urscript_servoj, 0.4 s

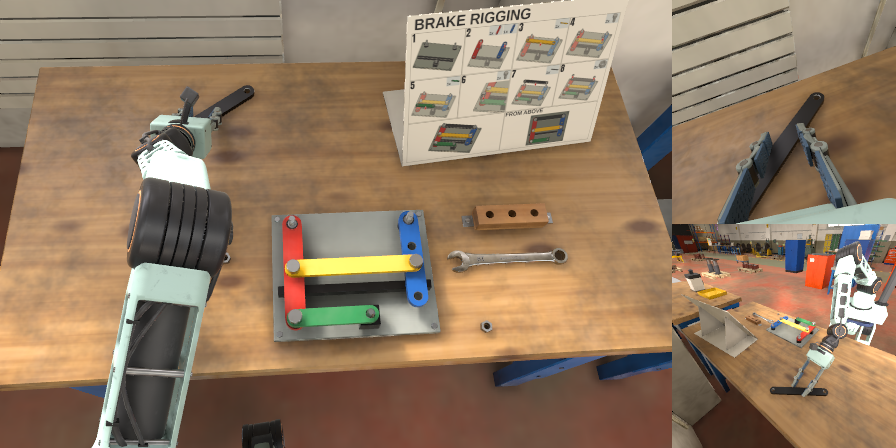R joints 29 57 28 93 -137 26 -56, 763 -147 882, 74 -22 -64, -28 -96 0, 45. Torso joints 363. Base. Camera 76 -222 1812, 38 -14 -91, -23 -97 5
servoj([0.5125, 0.9946, 0.4952, 1.6165, -2.3970, 0.4535, -0.9780])
rq_move(172)
set_torso([0.363])
set_base([0.000, 0.000, 0.0000])

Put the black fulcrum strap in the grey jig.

servoj([0.5222, 1.0022, 0.5012, 1.6171, -2.4171, 0.4421, -0.9756])
rq_move(126)
